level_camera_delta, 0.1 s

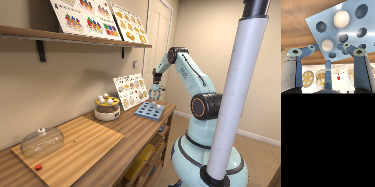R 165 448 1133, 0 100 1, -93 0 -36, 58, tips 0 -37 147, 32 18 147, -32 19 146. Base. Camera 540, 3 34 94, 100 -8 0

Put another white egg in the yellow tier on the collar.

R500502499501500500501t500500500i500500500m500500500 B500500500
